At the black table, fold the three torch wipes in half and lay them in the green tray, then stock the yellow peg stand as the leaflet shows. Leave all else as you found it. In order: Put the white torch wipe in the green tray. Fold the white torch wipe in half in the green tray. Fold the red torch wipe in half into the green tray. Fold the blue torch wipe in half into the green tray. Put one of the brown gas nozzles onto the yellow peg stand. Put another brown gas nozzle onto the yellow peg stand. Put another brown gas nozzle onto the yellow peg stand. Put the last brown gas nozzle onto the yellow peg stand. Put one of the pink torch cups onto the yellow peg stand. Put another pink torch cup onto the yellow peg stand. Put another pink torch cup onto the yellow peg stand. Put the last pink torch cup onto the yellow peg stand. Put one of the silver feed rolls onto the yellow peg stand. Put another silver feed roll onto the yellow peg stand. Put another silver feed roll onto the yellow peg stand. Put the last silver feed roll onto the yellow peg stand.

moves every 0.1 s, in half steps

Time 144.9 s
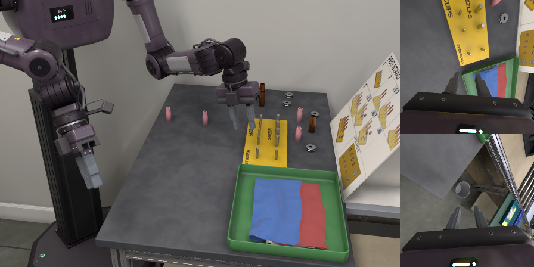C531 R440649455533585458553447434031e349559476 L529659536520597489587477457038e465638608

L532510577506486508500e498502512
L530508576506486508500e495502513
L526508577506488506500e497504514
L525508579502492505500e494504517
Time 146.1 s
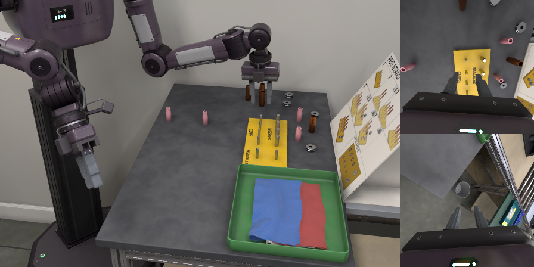C531 R440649455533585458553447434031e349559476 L546666590507600497596493474041e461641618

L521508590503492503500
L519506590503492503500
L519506591502494505500
L517508591501494504500
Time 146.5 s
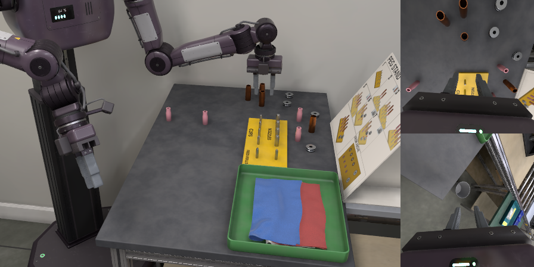C531 R440649455533585458553447434031e349559476 L550668609503600499598496478041e462640621

L516506586501494504500
L514504579502494505500
L509504565
L504502548502496501500
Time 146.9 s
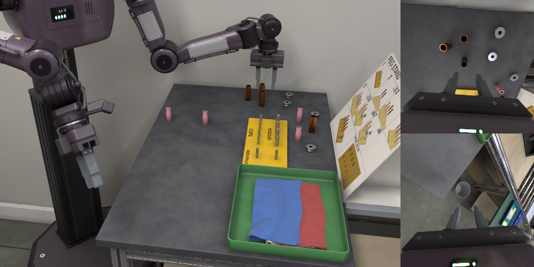C531 R440649455533585458553447434031e349559476 L553669625500600499598499482041e466639623

L501500526
hold
hold
hold
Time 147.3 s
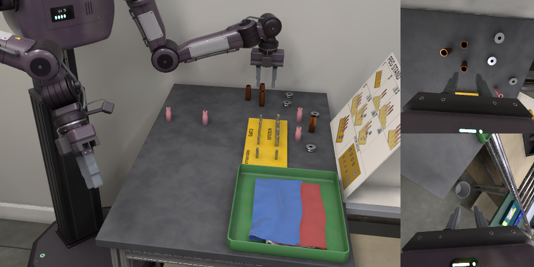C531 R440649455533585458553447434031e349559476 L554669627500600500599500483041e466639624

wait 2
L496498499
hold
L496500499
hold
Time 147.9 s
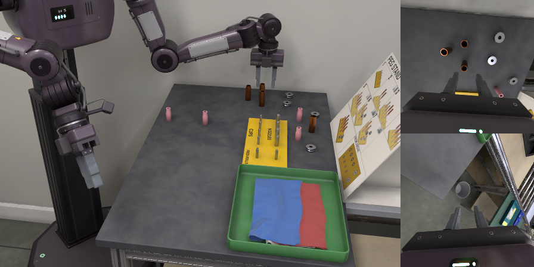C531 R440649455533585458553447434031e349559476 L553670627501600500599499483041e466639624

hold
L497498501
L497500503
L494504506
L491510507499500502497
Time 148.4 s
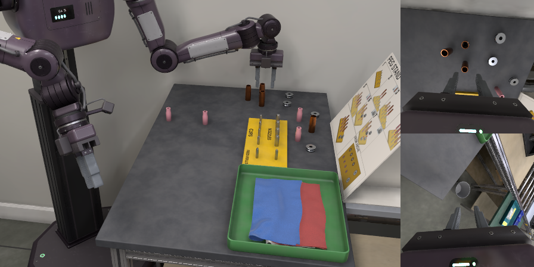C531 R440649455533585458553447434031e349559476 L553670628500600500599500483041e466639624

L490514511
L492520512
L493522508
L494522504
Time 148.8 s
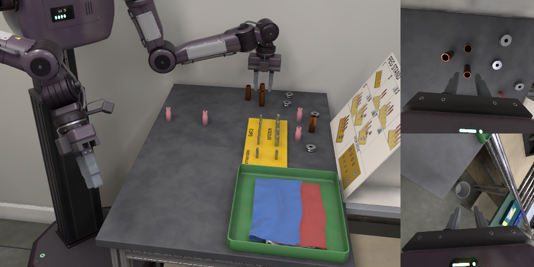C531 R440649455533585458553447434031e349559476 L551675629499600500599500483038e464640624

L497522503
L497524501
L498526499
L498522499
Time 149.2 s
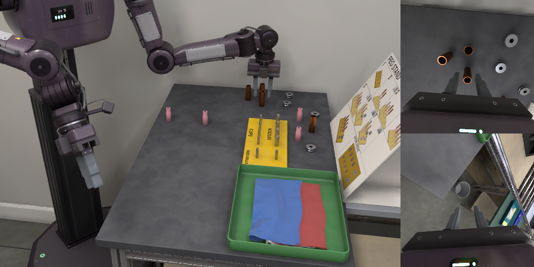C531 R440649455533585458553447434031e349559476 L551681630499600500599501483038e463640624

L497516501
L499508502
hold
hold
L498498499500502500496
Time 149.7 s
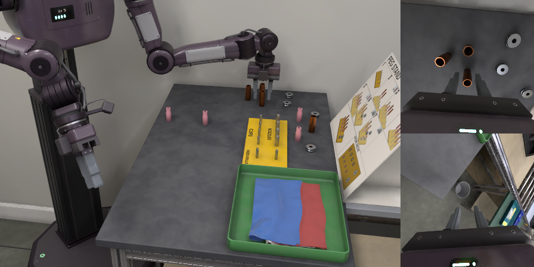C531 R440649455533585458553447434031e349559476 L552683630500600500599500483038e462640623

hold
L497498501
hold
L497498501500500500496
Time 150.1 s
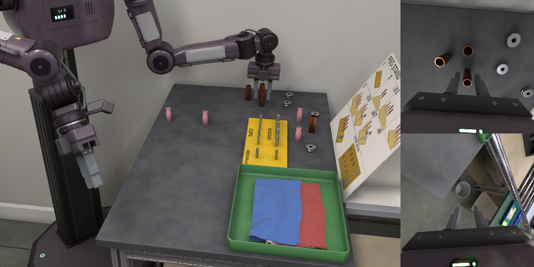C531 R440649455533585458553447434031e349559476 L552683630499600500598501482034e462640623

hold
L497498501500500500496
hold
L497498501500500500496
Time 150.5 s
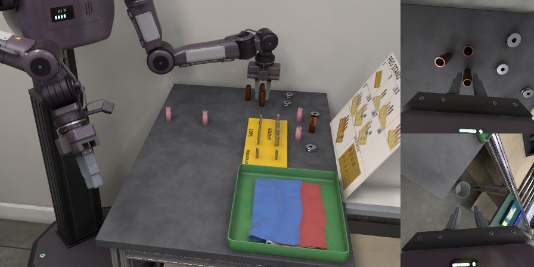C531 R440649455533585458553447434031e349559476 L551683630499600500598501482026e462640623

hold
L498498499501500498496
hold
hold
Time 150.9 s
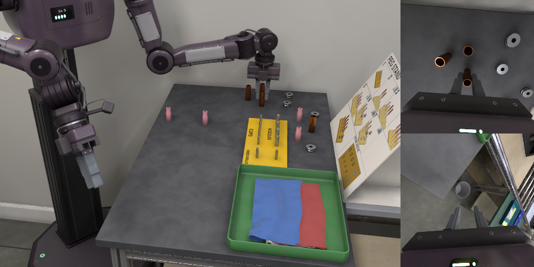C531 R440649455533585458553447434031e349559476 L551683630500600500598500482021e462640623

hold
L497494501500498500496
L497490501
L498484499
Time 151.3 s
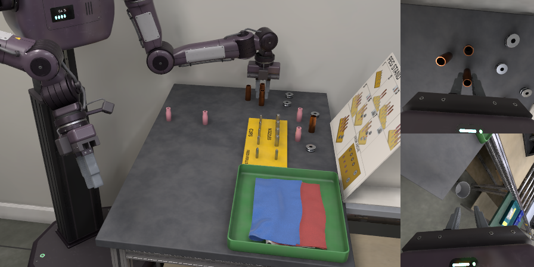C531 R440649455533585458553447434031e349559476 L551682630500600500599500483020e462640624

L498480499
L498478499
L496476499
L498476495
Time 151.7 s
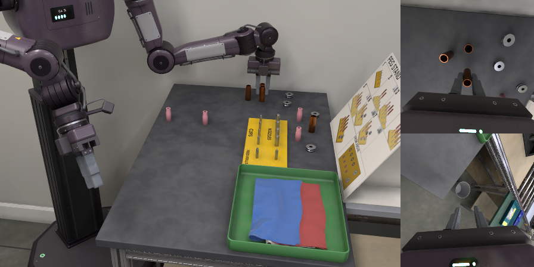C531 R440649455533585458553447434031e349559476 L551677629500600500599500483020e463640624

L501476492
L503474480
L507472469
L512472460
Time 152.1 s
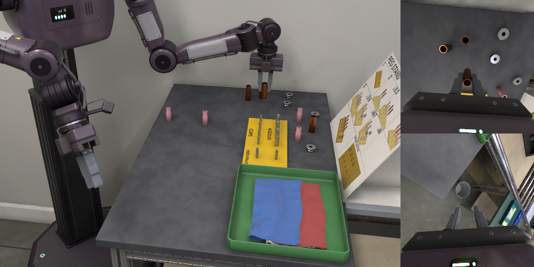C531 R440649455533585458553447434031e349559476 L553672624500600500599500483020e465639624

L512474453
L513478452498500499500
L513480452
L510486453
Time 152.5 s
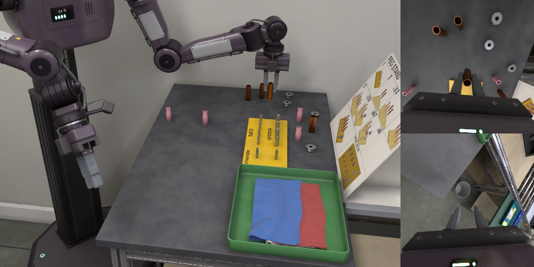C531 R440649455533585458553447434031e349559476 L556668613500600500599500483020e469638622

L510490455
L508494458
L510496461
L509498463
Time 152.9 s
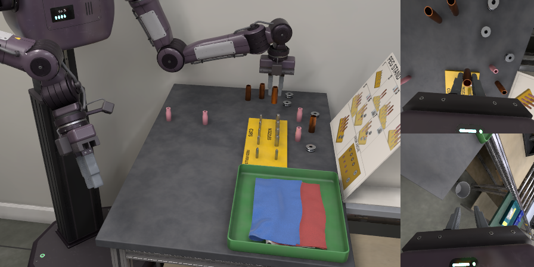C531 R440649455533585458553447434031e349559476 L559667604500600500599500483020e473636620

L507496462
L504496465
L505496468
L505498474
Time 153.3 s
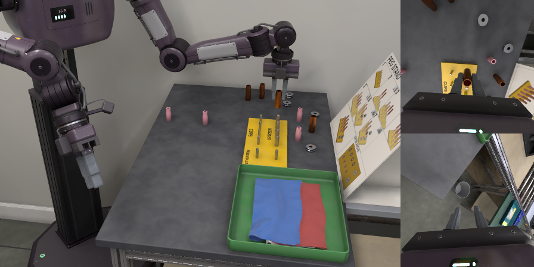C531 R440649455533585458553447434031e349559476 L561667596500600500599500483020e475635617

L502498482
hold
hold
hold
L496500499
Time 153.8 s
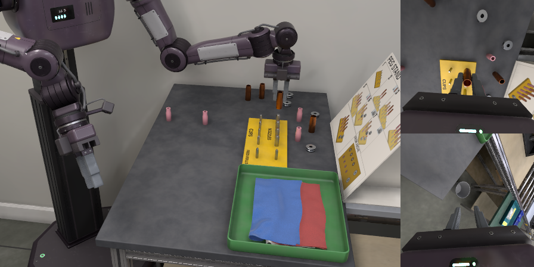C531 R440649455533585458553447434031e349559476 L561667594500600500599500483020e476635616

L496502494
L494506492
L495506490
L495508490
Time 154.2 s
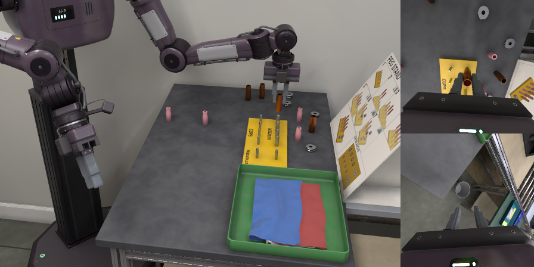C531 R440649455533585458553447434031e349559476 L561668593500600500599500483020e476635615

L497506490
L496504492500502500500
L496502494
hold
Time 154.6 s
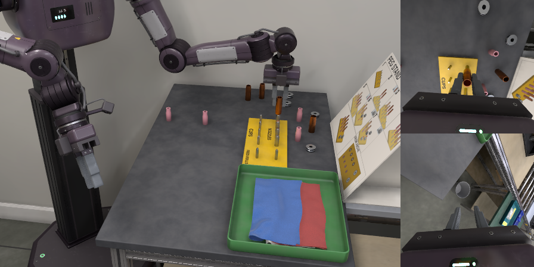C531 R440649455533585458553447434031e349559476 L560670591500600500598500482020e475635615

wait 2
L499498502
L499500502
L499502502
L499506502
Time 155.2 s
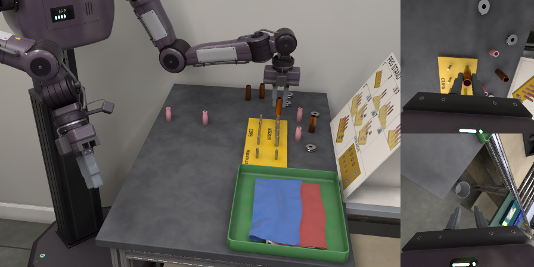C531 R440649455533585458553447434031e349559476 L560671591500600500598500482020e475635615

L497508501
L497508501
L497508501
L497508501
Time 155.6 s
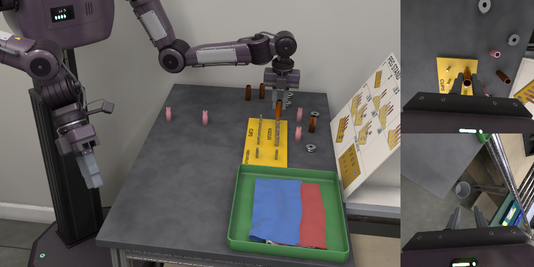C531 R440649455533585458553447434031e349559476 L560673591500600500598500482020e475635614

L497510501
L497510501
L497508501
L497508501
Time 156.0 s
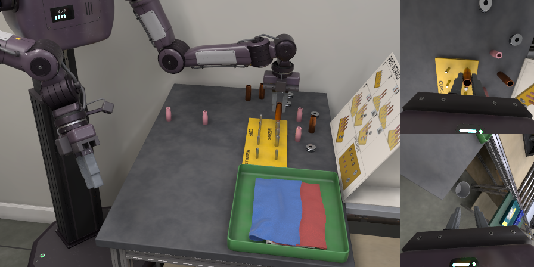C531 R440649455533585458553447434031e349559476 L560675591500600500598500482020e474636614

L497508501
L498508499
L498508499
L497508501
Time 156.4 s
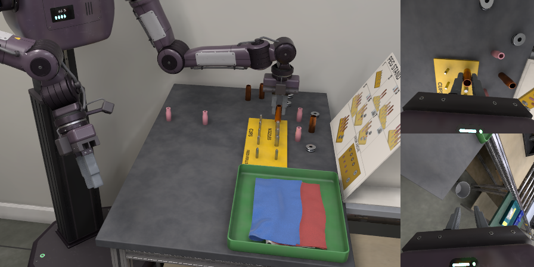C531 R440649455533585458553447434031e349559476 L560678591500600500598500482020e474636614

L497510501
L497510501
L497506501
hold
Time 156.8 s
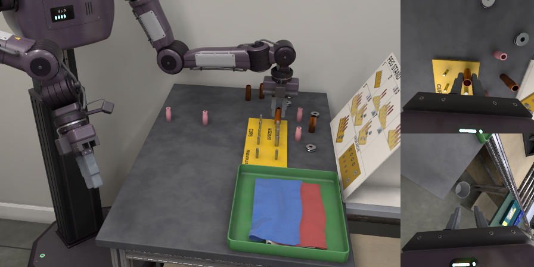C531 R440649455533585458553447434031e349559476 L560680591500600500598500482020e474636614

hold
hold
L499500502500500500516
hold
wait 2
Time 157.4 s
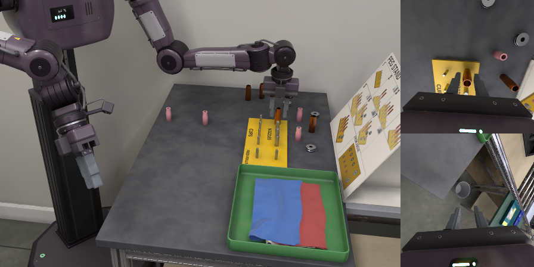C531 R440649455533585458553447434031e349559476 L560680591500600500598500482036e474636614

L498500499
hold
L497494501
L497486501
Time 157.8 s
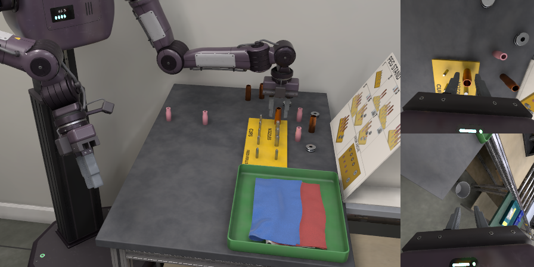C531 R440649455533585458553447434031e349559476 L560680591500600500598500482036e474636614

L497478501
L497470501
L497466501
L499464502500498500500
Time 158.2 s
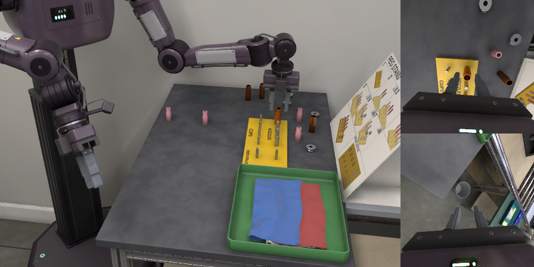C531 R440649455533585458553447434031e349559476 L560673591500600500598500482036e474635614

L497468501
L497476501
L497484501
hold
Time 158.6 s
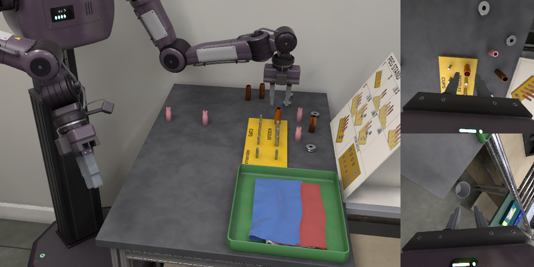C531 R440649455533585458553447434031e349559476 L560669591500600500599500483036e476635615

hold
hold
L496498522
L492498548
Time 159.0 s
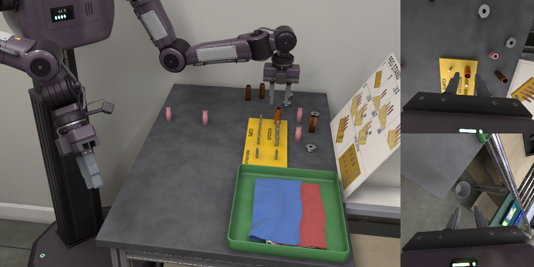C531 R440649455533585458553447434031e349559476 L560669594500600500599500483036e475635616

L489498573e484508516
L486500588e481508519
L485500596e483508524
L486500599e488506523
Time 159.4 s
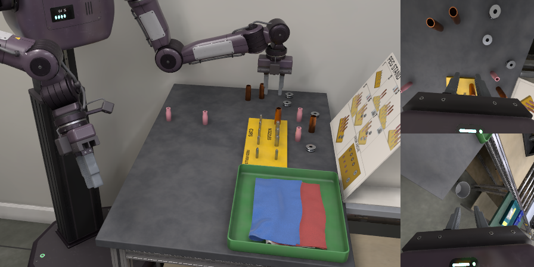C531 R440649455533585458553447434031e349559476 L557669613500600500599500483036e471637620

L486498595502500501500e490504522
L486498586
L488500581
L489500573
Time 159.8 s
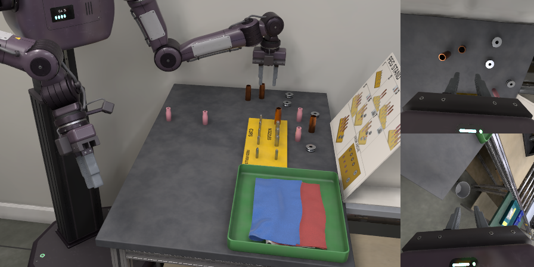C531 R440649455533585458553447434031e349559476 L555669632500600500599500483036e468638624

L488500564
L491500554
L493498544
L494500534
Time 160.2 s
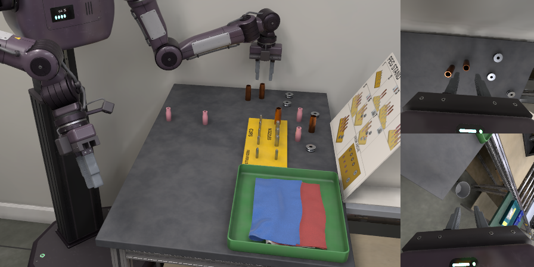C531 R440649455533585458553447434031e349559476 L554670643500600500599500483036e468638627

L495500521
L496502511
L496508505
L497518501
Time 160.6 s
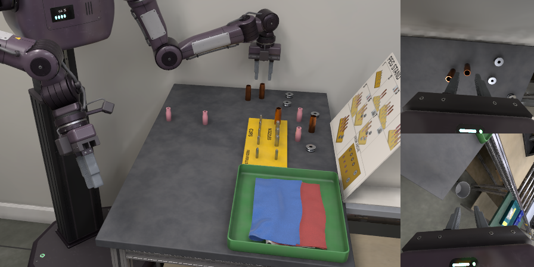C531 R440649455533585458553447434031e349559476 L553671645500600500599500483036e468638628

L497526501
L497532501
L498536499
L498536499
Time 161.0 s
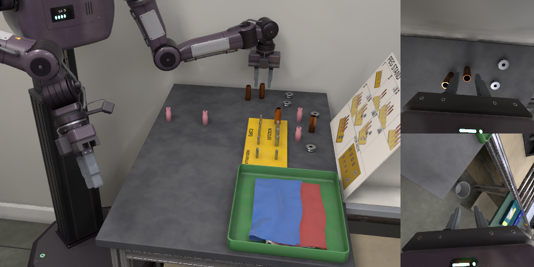C531 R440649455533585458553447434031e349559476 L554679645499600500599501483036e466639627

L498528499
L497520501
hold
hold
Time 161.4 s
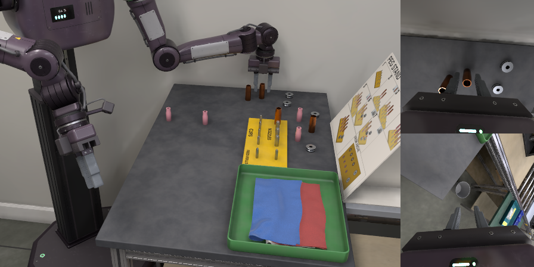C531 R440649455533585458553447434031e349559476 L553683645500600500599500483036e466639626

L498498499
L498498499500502500496
hold
L497498501
hold
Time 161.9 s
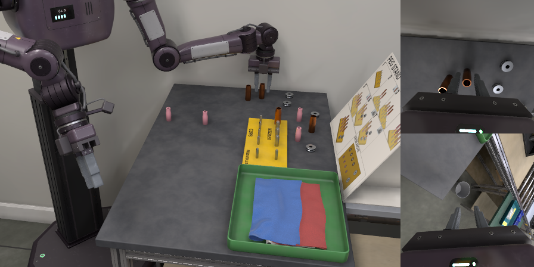C531 R440649455533585458553447434031e349559476 L554683645499600500598501482032e466639626

L497498501500500500496
hold
L498498499500500500496
hold
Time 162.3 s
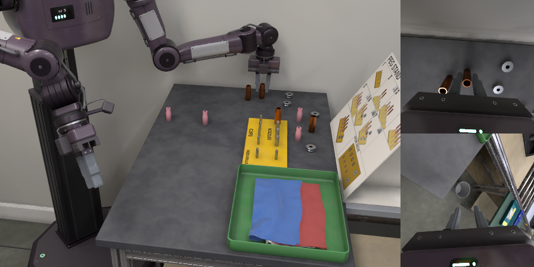C531 R440649455533585458553447434031e349559476 L553683645499600500598501482024e466639626

L497498501500498500496
hold
L497498501501500498496
hold
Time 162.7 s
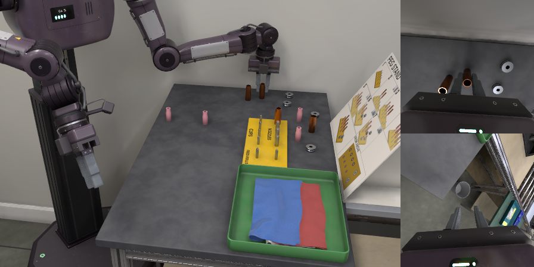C531 R440649455533585458553447434031e349559476 L554683645500600501599500483021e466639626

hold
hold
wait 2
L497488501
L497478501
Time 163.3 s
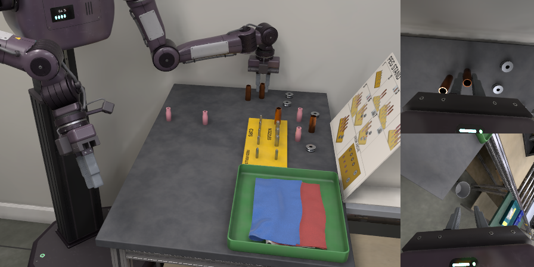C531 R440649455533585458553447434031e349559476 L553683645500600501599500483021e466639626

L498468499
L498462499498500499500
L497456501
L496456501
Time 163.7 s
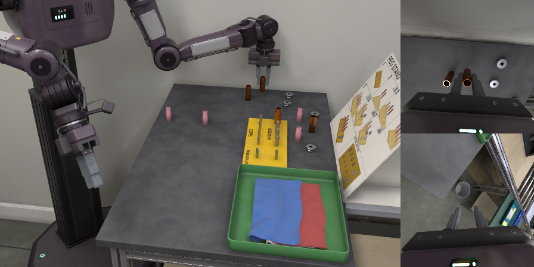C531 R440649455533585458553447434031e349559476 L554675645500600500599500483021e467638627

L496460499
L498464499
L497470501
L498476499
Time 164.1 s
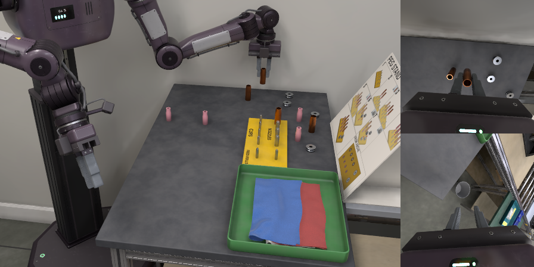C531 R440649455533585458553447434031e349559476 L553667645500600500599500483021e468638628

L498484495
L498488489
L499492472
L502494452
